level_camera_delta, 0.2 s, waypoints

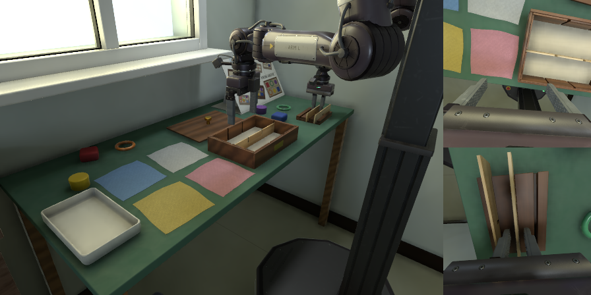R 443 445 1281, 0 100 0, -79 0 61, 24. L 63 302 820, 0 100 0, 59 0 81, 110. Base. Camera 482, 0 45 89, 100 0 0

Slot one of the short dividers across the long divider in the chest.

R500499500500500500476 L500500500500500500500 B500500500
